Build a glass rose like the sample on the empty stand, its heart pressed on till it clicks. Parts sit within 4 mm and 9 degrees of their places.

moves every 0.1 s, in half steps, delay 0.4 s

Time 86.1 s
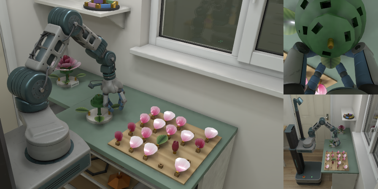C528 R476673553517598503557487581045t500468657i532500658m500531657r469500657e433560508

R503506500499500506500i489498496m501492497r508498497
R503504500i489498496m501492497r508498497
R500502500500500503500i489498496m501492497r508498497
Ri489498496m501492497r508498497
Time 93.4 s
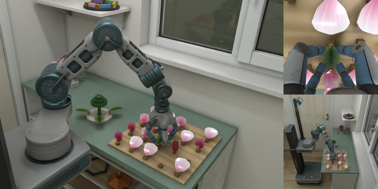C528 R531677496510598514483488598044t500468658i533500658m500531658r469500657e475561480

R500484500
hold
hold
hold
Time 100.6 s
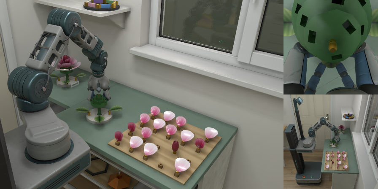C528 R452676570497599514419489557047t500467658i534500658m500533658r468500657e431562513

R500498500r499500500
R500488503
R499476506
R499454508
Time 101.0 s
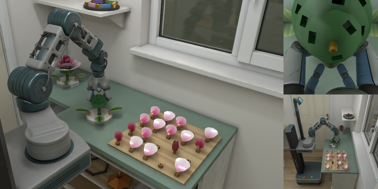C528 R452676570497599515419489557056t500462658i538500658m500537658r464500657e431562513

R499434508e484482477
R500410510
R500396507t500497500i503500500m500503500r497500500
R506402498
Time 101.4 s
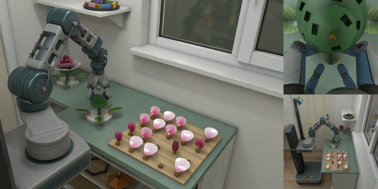C528 R452671571497599515419489557056t500462658i537500657m500537658r463500657e430560511

R514422485i503500500
R530450463500502503500
R547476439501504502500
R563492416503508500500
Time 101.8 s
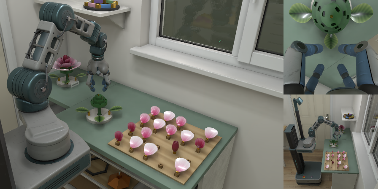C528 R452651572498599515419489557060t500460658i539500658m500539658r461500657e426553504

R571498403504512502500
R576500396506514501500
R576500396506516501500
R574502398507520500500
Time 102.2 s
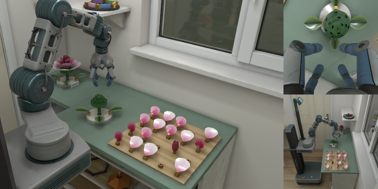C528 R461643560498599517421488560062t500459658i540500658m500540658r460500657e427548495

R574504398509524499500
R574506398510524500500
R574510398510524500500
R574514398509526499500e527504476
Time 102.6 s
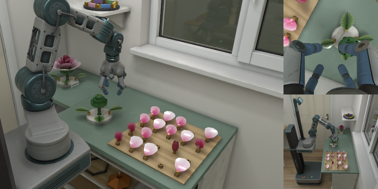C528 R477644538499597522429484568062t500459658i540500658m500540658r460500657e430544484

R574514398510526497500
R572514397510526497500
R574518398509526496500
R575518399509526496500
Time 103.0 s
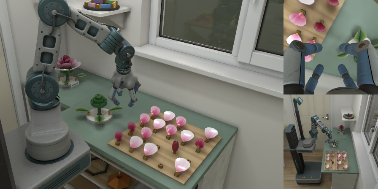C528 R493646516505595530442478579062t500459658i540500658m500540658r460500657e434543478

R573516399509526496500
R573516399509526496500
R573518399508524494500
R573516399507520495500
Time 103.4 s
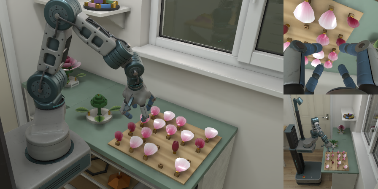C528 R506649497512593535455474585062t500459658i540500658m500540658r460500657e441544474

R573516399507516495500e565530443
R574518400505514497500e564534442
R569520404503512498500
R562528421502508496500
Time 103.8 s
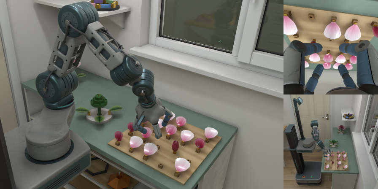C528 R524652473522590538471468590062t500459658i540500658m500540658r460500657e459548463

R549536441
R529534469500502497500
R513528491
R503516500
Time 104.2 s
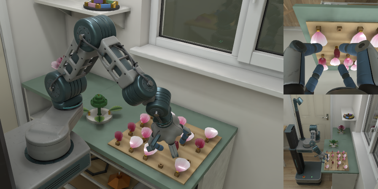C528 R539657453527588539478466591062t500459658i540500658m500540658r460500657e473555450

hold
hold
hold
R503512505
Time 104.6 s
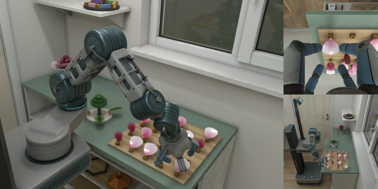C528 R543663449528587539478466591062t500459658i540500658m500540658r460500657e478560446

R508524511
R514542520
R517554524498500501500
R515550524
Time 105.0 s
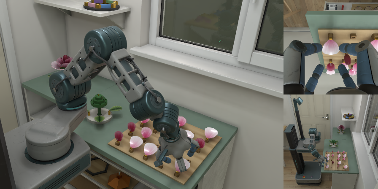C528 R543664449528588539479466592062t500459658i540500658m500540658r460500657e478560446

R510538517
R507522510
R503512505
R501504502
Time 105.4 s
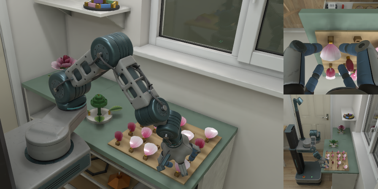C528 R546673453527588539478466592062t500459658i540500658m500540658r460500657e483564446

hold
hold
Rt500506500i495500500m500495500r504500500
hold
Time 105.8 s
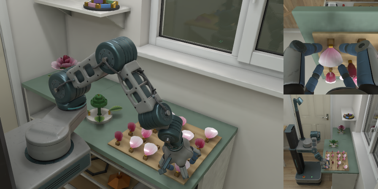C528 R547677455528588539479466592062t500459658i540500658m500540658r460500657e486567446

Rt500506500i495500500m500495500r504500501
Rt500506500i495500500m500498500r499500500
Rt500501500i495500500m500500499r499500500
Ri498500500
Rt500505498i496500498m500493498r507500498
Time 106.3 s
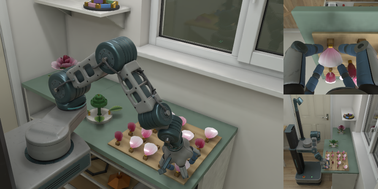C528 R547677455528588539479466592054t500464658i537500658m500537658r462500657e486567446

Rt500509497i492500497m500488497r512500497
Rr511500497
Rt500507498m500490498r509500498
R500498500503500498500
R499496498507500495500
R499494498507500495500
R499492498505500497500
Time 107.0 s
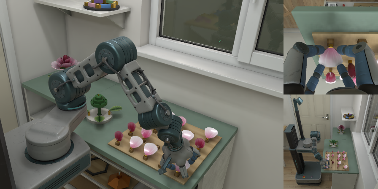C528 R547677455528588539479466592050t500467658i533500657m500536657r464500657e486567446

R499488498503500498500
R500482500
R500480500
R500482500
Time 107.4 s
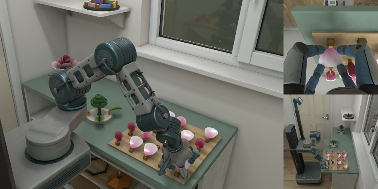C528 R547676455530586542478464590050t500467658i533500657m500536658r464500658e485567444

R500488500
hold
hold
hold
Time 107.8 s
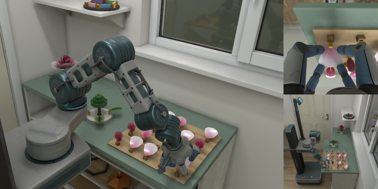C528 R547672455531585543477463590050t500467658i533500657m500536658r464500658e484565445

R500490500
R500476500
R498454501
R493438505500498500500
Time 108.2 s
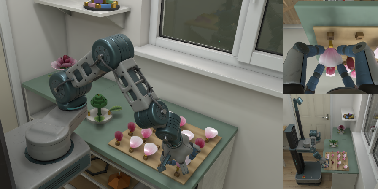C528 R547671455531585543478463590050t500467658i533500657m500536658r464500658e483565445

R478434518501490502500
R463438534501480502500
R444454552500468500500
R428470571502458499500
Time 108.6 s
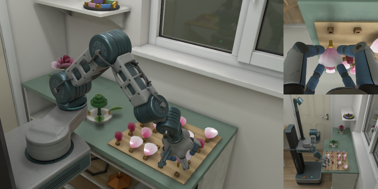C528 R547664455531585543477463590050t500467658i533500657m500536658r464500658e481562446

R415482581501448502500
R413484584501442502500
R411484586501438502500e466494532
R410482587500438500500
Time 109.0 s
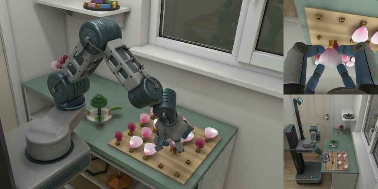C528 R535652466521585548459463583050t500467658i533500657m500536658r464500658e472554453

R408482588500438500500
R411484588501438502500
R412484587501438502500
R410484587501438502500
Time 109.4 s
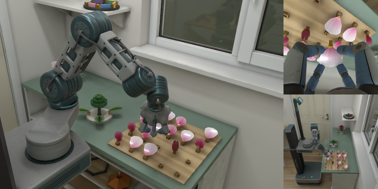C528 R516649484499585552427463558050t500467658i533500657m500536658r464500658e464552461

R408482588501438502500
R408484585500440500500
R407488584500440500500
R405488583501440502500
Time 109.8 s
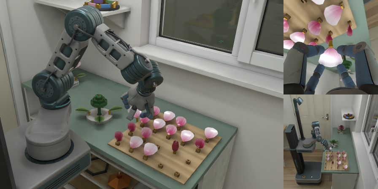C528 R496645503476585547409463520050t500467658i533500657m500536658r464500658e458550470

R403490581501440502500
R402492580500440500500
R399494579500440500500i492500497m501490496r509500497
R400496577501444502500m501490496
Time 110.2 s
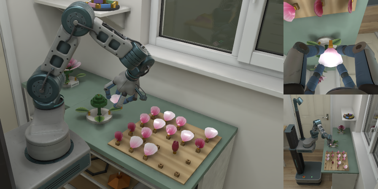C528 R475642521458585531410463478050t500467658i533500657m500536658r464500658e452549479

R407498569501450502500t500506498m501490497
R418504561501460502500m501490497
R438520547501472502500m501490497
R459536532501482502500m501490497
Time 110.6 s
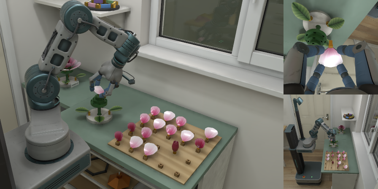C528 R454641537448585509428463442050t500467658i533500657m500536657r464500657e447551491

R479546515m501490497e491528519
R492546506m501490497e494524509
R498536501m501490497
R502526499502500499500m501490497
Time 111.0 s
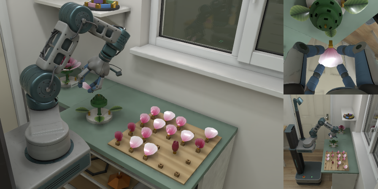C528 R441644547447585497443462428050t500467658i533500657m500536657r464500657e445554500

Rm501490497
R500502500m501490497
Rm501490497
Rm501490497
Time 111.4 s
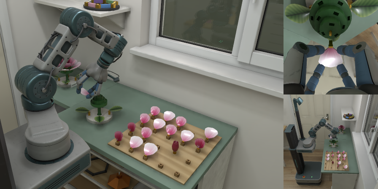C528 R439653548447585497444462426050t500467658i533500657m500536657r464500657e445559503

Rm501490497
Rm501490497
Rm501490497
R503506500m502490497
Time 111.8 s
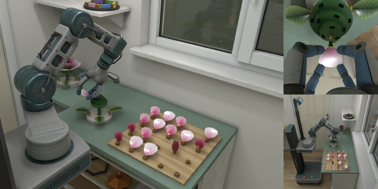C528 R439653548447585497444463426050t500467658i533500657m500536657r464500657e445559503

R506510501499502498500m502490497
R506510501m502490497
R503508500m502490497
R500506500m502490497
R500506500m502490497
Rm502490497
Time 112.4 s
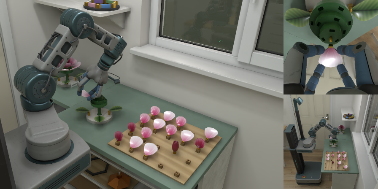C528 R440655549448585497443463427050t500467658i533500657m500536657r464500657e445560504

Rm502490497
Rm502490497
Rm502490497
R500500500m502490497
